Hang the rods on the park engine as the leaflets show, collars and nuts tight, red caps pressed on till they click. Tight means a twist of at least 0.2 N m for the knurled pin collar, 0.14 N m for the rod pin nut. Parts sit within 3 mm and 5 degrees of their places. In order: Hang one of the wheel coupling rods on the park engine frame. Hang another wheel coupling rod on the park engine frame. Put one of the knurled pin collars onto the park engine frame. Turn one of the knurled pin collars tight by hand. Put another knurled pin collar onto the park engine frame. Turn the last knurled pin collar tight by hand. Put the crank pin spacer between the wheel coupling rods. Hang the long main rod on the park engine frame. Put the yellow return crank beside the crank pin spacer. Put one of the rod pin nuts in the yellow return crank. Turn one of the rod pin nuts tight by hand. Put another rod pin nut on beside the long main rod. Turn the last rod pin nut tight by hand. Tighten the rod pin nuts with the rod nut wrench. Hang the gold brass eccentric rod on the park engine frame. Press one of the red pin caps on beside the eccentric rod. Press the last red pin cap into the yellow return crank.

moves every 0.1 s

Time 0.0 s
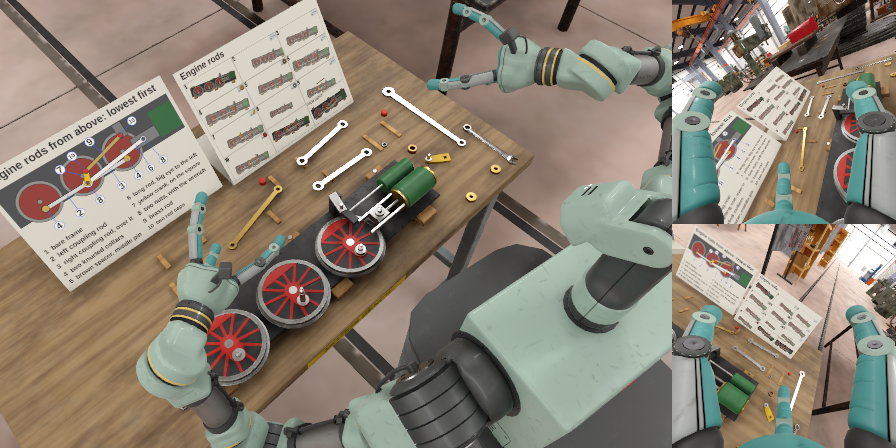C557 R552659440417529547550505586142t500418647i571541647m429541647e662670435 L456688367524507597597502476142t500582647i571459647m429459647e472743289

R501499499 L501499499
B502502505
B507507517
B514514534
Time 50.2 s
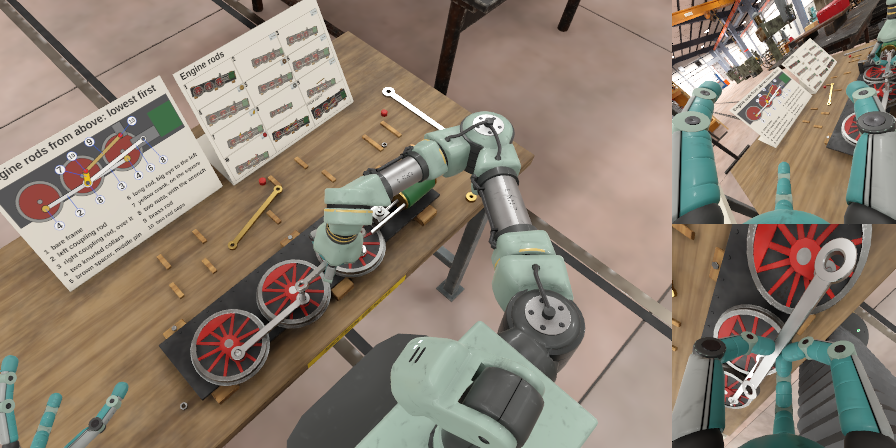C557 R498739379488599508571514431005t500480634i506503632m495503632e567680409 L404688303506507600600501493142t500582647i571459647m429459647e433743229

R502500499513502511500
R503501497519503517500
R502501496522503520500e501502501
R499499495519502518500e489479501
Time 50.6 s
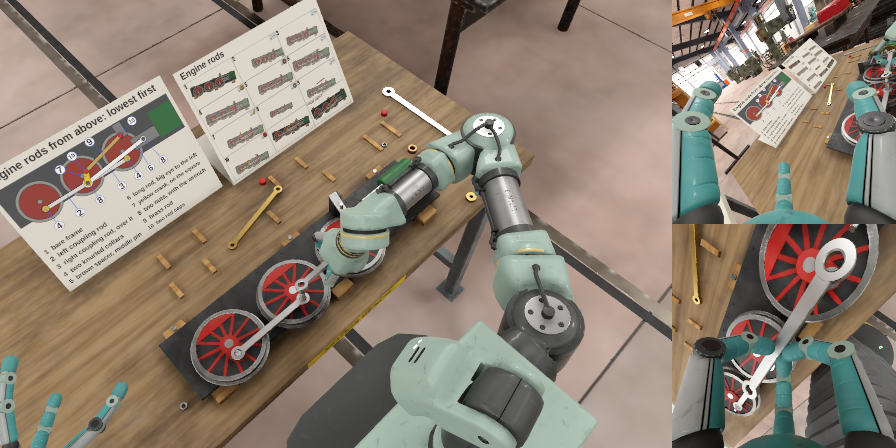C557 R498740380474593526565537434005t500480634i506503632m495503632e568681408 L404688303507507600600501493142t500582647i571459647m429459647e433743229

R500498497513501513500e484458500
R501498499e488460500
Re495475500
hold
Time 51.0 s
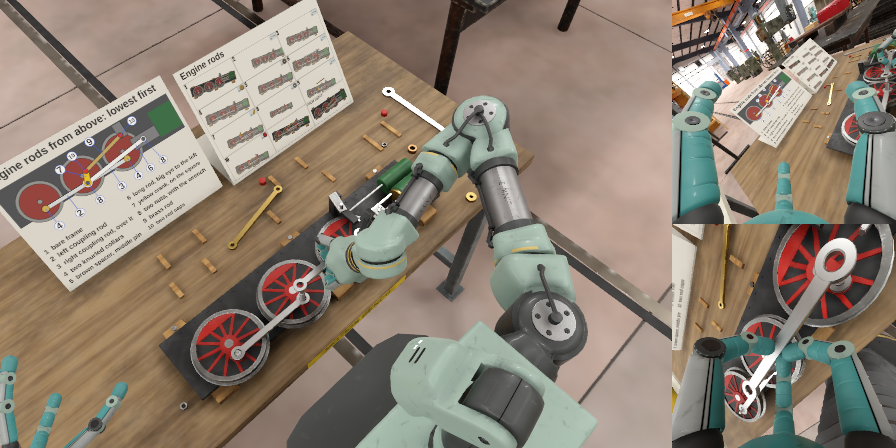C557 R497739379464586536560551438005t500480634i506503632m495503632e564670408 L403688303506507600600501493142t500582647i571459647m429459647e434743229

hold
hold
hold
hold
Re497495499
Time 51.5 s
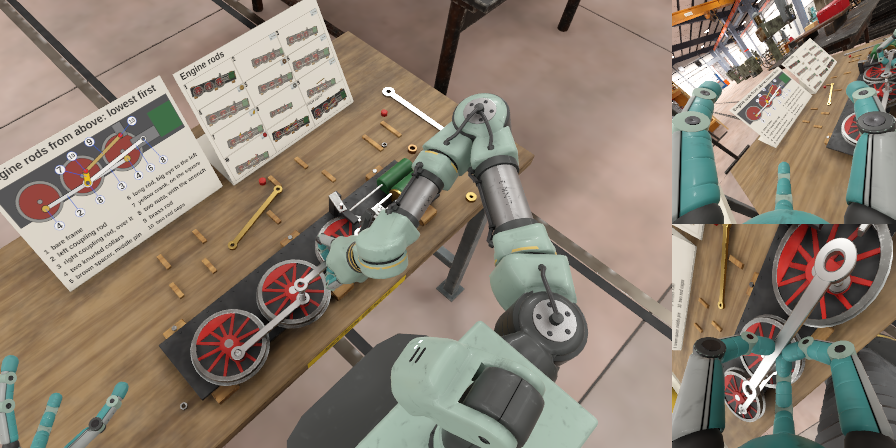C557 R497739380464586536560551438005t500480634i506503632m495503632e564670408 L404688303506507600600501493142t500582647i571459647m429459647e434743229

R501499500501501500500e494491499
Re494491499
hold
hold
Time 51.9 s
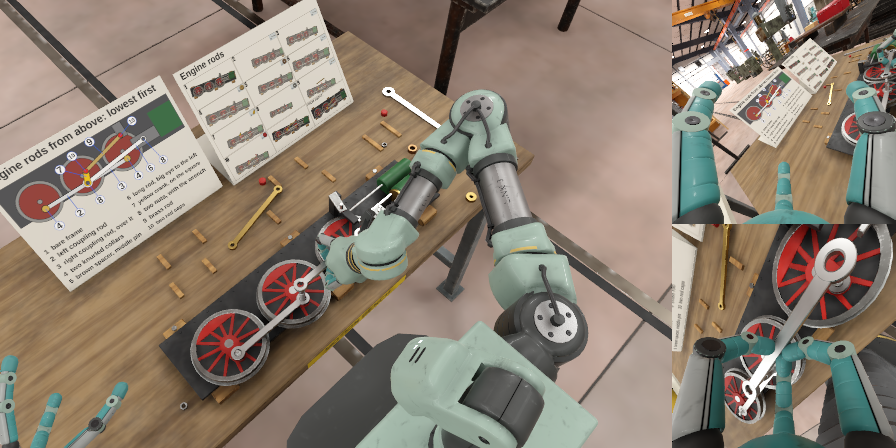C557 R497739380464586537559551438005t500480634i506503632m495503632e562667408 L403688303506507600600501493142t500582647i571459647m429459647e434743229

hold
hold
R501498500500500501500
hold
R501499499 L501500500
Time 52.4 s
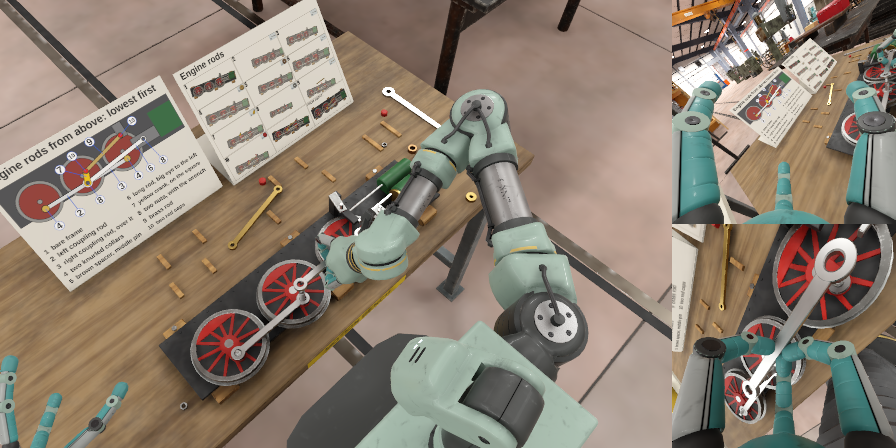C557 R497739380464586537559552438005t500480634i506503632m495503632e562667408 L403688303506507600600501493142t500582647i571459647m429459647e434743229

R501500499
R501501499e500503500 L501501499e499502501
R501501499 L501501499e498503501
R501502499 L501502499
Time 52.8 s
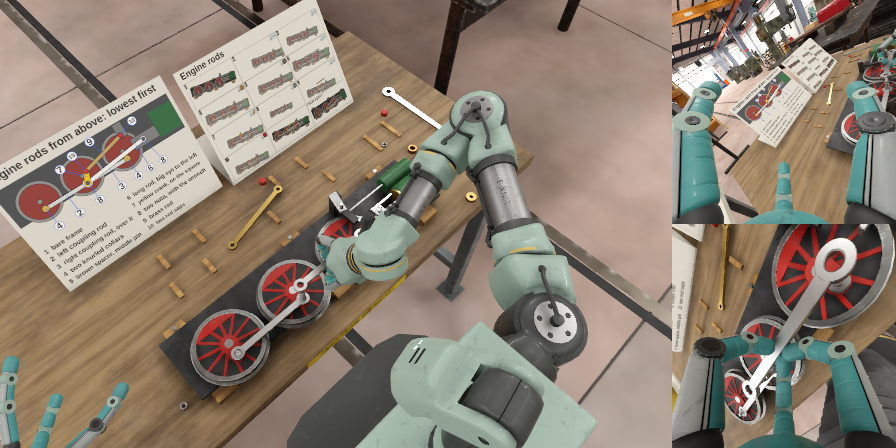C557 R497740380464586537559552438005t500480634i506503632m495503632e562668408 L403689303506507600600501493142t500582647i571459647m429459647e434743229

R501501499 L501501499
R501502500e500503500 L502502500e499503501
R501503500e500505500 L502503500e499504501
R501503500 L502504500e499505501
